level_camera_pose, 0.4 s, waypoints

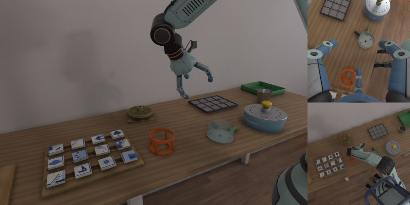R 152 221 711, 49 80 34, 30 22 -93, 109, tips 0 -65 147, 53 31 147, -53 31 147. Base. Camera 1260, -1 39 92, 100 2 0
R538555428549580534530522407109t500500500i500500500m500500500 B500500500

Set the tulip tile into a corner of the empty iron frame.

R513560422530594518471527408079t500512500i485491500m515491500
